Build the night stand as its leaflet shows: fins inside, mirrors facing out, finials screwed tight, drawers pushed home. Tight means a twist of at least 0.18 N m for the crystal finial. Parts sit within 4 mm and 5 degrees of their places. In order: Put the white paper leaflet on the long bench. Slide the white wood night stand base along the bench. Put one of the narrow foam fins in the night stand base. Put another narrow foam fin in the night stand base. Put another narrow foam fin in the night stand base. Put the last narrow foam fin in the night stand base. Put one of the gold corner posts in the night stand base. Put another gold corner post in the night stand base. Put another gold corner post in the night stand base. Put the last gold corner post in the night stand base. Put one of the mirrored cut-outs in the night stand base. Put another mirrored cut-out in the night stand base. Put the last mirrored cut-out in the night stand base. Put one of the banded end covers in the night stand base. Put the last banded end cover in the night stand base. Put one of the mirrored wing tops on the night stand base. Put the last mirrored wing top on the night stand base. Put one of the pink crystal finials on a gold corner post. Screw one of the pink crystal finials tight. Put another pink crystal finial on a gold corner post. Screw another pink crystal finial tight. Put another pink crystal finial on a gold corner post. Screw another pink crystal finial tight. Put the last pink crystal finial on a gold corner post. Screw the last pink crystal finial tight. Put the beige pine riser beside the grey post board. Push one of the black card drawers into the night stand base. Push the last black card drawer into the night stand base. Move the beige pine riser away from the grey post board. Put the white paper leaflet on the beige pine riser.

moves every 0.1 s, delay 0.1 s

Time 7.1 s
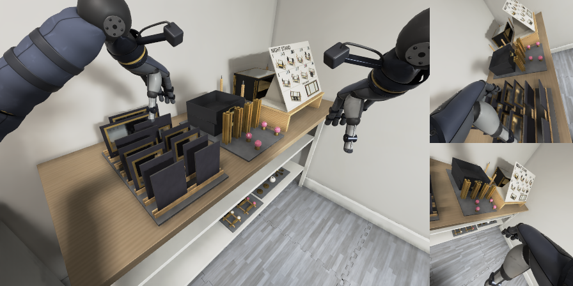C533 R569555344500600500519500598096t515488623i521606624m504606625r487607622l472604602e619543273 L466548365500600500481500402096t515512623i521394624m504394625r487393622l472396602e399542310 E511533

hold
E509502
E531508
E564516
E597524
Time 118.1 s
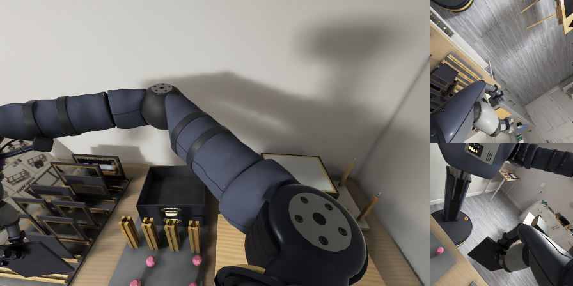C536 R409592293500600500519500402001t515537624i524553625m506552625r490543556l478542551e474545344 L344568264401514508486401501036t515479624i524427625m507428625r490460566l479461559e392522188 E440536

L501499501 B500500417
R501499501 B500500416
B500500415
B500500414
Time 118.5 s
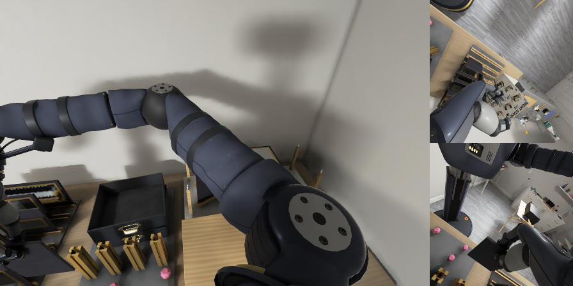C536 R409592293500600500519500402001t515537624i524554625m506552625r490543556l478542551e474545344 L344568264401514508486401501036t515479624i524427625m507428625r490460566l479461559e392522188 E440536

B500500414
B500500414
B500500416
L501500499500501500500 B500500418
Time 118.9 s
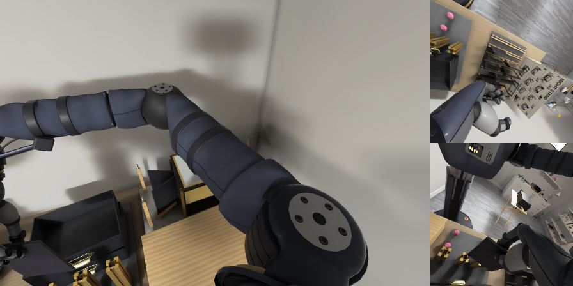C536 R409592293500600500519500402001t515537624i524554625m506552625r490543556l478542551e470545342 L344568264401514508486401501036t515479624i524427625m507428625r490460566l479461559e394522184 E440536

B500500420
B500500422
R500500499 B500500426
B500500431
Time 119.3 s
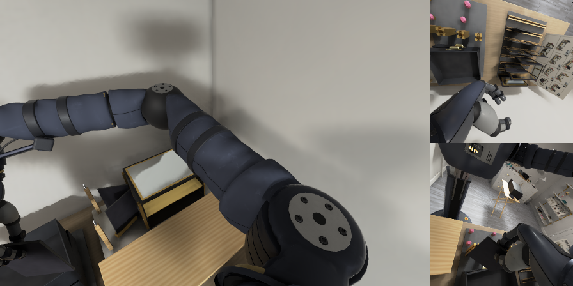C536 R409592293500600500519500402001t515537624i524554625m506552625r490543556l478542551e474545344 L344568264401514508486401501036t515479624i524427625m507428625r490460566l479461559e392523188 E440536

B500500435
B500500439
B500500444
L500499499 B500500450
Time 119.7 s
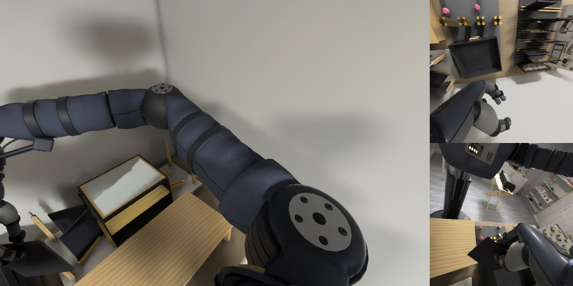C536 R409592293500600500519500402001t515537624i524554625m506552625r490543556l478542551e474545344 L344568264401514508486401501036t515479624i524427625m507428625r490460566l479461559e392522188 E440536

R500500499 B500500456
B500500462
L500500498 B500500469
B500500476
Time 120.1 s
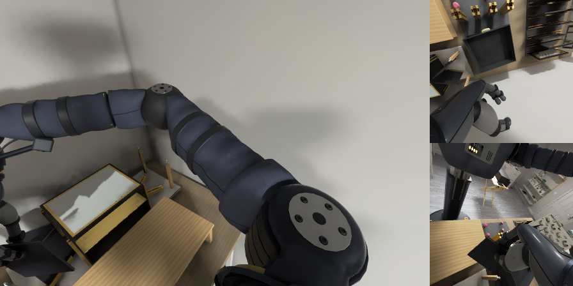C536 R409592293500600500519500402001t515537624i524554625m506552625r490543556l478542551e473545343 L344568264401514508486401501036t515479624i524427625m507428625r490460566l479461559e392522187 E440536

R500499498 B500500482
R499499498 L499500498500499500500 B500500488
hold
hold
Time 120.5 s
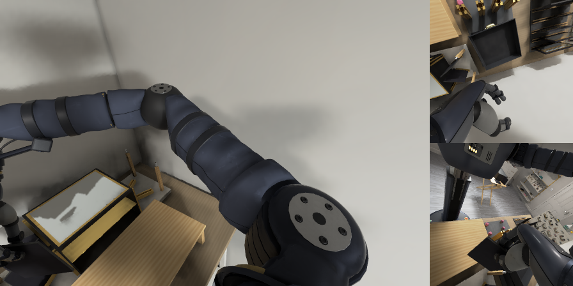C536 R408592293500600500519500402001t515537624i524554625m506552625r490543556l478542551e473545343 L344568264401514507486401501036t515479624i524427625m507428625r490460566l479461559e392522187 E440536

hold
R500498504500505500500 B500500500
R500497511500510500500i499496499m500496499
R500496523500515500500
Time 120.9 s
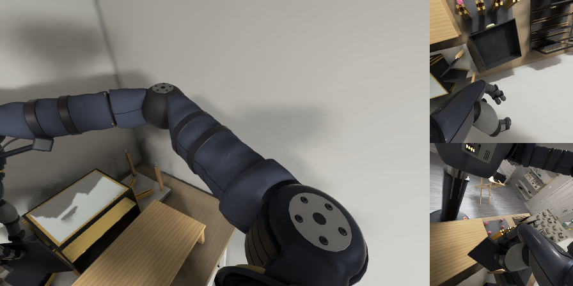C536 R408592295500600500512500401001t515537624i524553625m506552626r490543556l478542551e475545345 L344568264401514507486401501036t515479624i524427625m507428625r490460566l479461559e392522188 E440536

R500496534500520500500
R500497545500525500500e530496518
R499497553500529500500e534496518
R499497558500530501500e532497516
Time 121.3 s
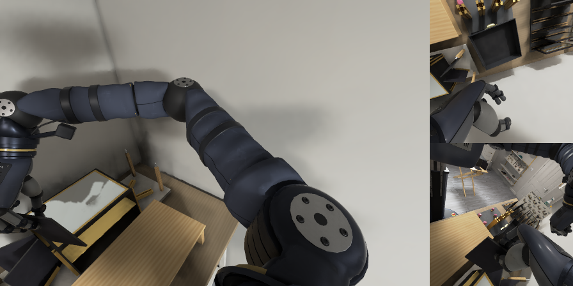C536 R408590313500600500476500403001t515537624i524553626m506553626r490543556l478542551e487544352 L344568264401514507486401501036t515479624i524427625m507428625r490460566l479461559e392523187 E440536

R499498560500530501500e530500514
R499498561500530500500e527500511
R498499561500530500500e522499508
R498499560501530500500e519499506
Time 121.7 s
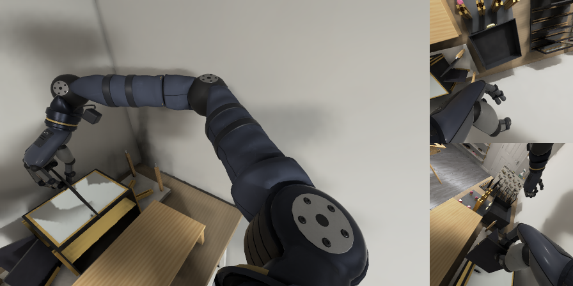C536 R407590336500600500441500420001t515537624i524553626m506553626r490543556l478542551e496544356 L344569264401514507486401501036t515479624i524427625m507428625r490460566l479461559e392523187 E440536

R498499559501530500500e515498504
R499499560500530500500e511498503
R499499561500530500500e507496501
R499500560501530500500
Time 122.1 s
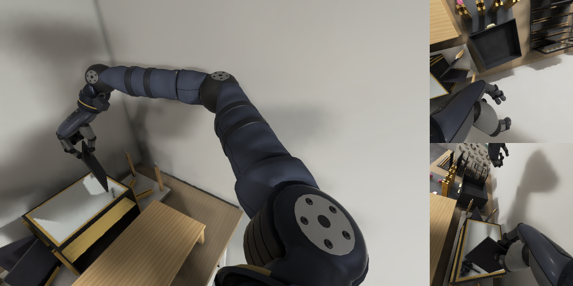C536 R407589365500600499409500459001t515537624i524553626m506553626r490543556l478542551e503543358 L344568264401514507486401501036t515479624i524427625m507428625r490460566l479461559e392522187 E440536

R498499558501531500500m500495497
R498499552501531500500
R498502543501528500500
R498516526501518501500
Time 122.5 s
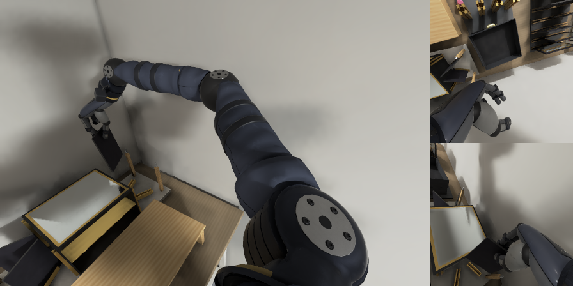C536 R406589388500600499400500502001t515537624i524553626m507552626r490543556l478542551e502542358 L344568264401514507486401501036t515479624i524427625m507428625r490460566l479461559e392522187 E440536

R499533509501508500500e498509502
R500542501e500513502
R499543499e498517502
R500544499e497519502
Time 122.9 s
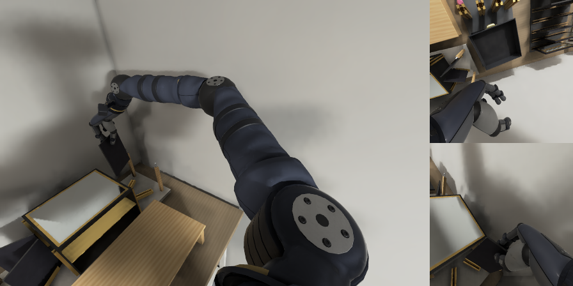C536 R406605391500600500400500509001t515537624i524553626m507552626r490543556l478542551e502548359 L344568264401514507486401501036t515479624i524427625m507428625r490460566l479461559e392523187 E440536

R500543499e496519501
R500542499e495519500
R500540500e495519499
R500533500
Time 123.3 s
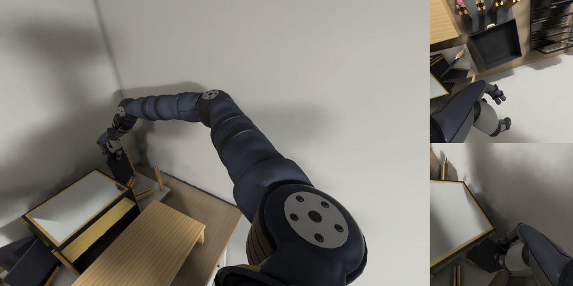C536 R406623390500600500400500509001t515537624i524553626m507552626r490543556l478542551e500556358 L344568264401514507486401501036t515479624i524427625m507428625r490460566l479461559e392522187 E440536

R500524500
R500512500t501508498i499497499
R500503499
hold
